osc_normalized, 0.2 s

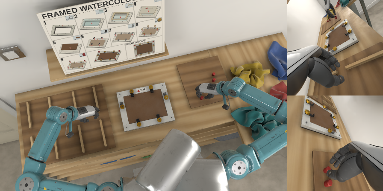R 463 -295 872, 0 0 -100, 66 75 0, 18, tips 15 31 124, 24 63 126, 6 63 126. L 478 276 909, 0 0 -100, -31 95 0, 25, tips 15 -27 124, 24 -66 125, 6 -67 126. Base. Camera 65 119 2159, 35 -9 -93, -25 -97 0

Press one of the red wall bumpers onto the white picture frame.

[0.000, 0.000, -0.018, 0.000, 0.000, 0.000, 0.64, 0.000, 0.000, 0.000, 0.000, 0.000, 0.000, 0.000, 0.000, 0.000, 0.000, 0.000, 0.000, 0.000, 0.000, 0.000, 0.48, 0.000, 0.000, 0.000, 0.000, 0.000, 0.000, 0.000, 0.000, 0.000, 0.000, 0.000, 0.000]
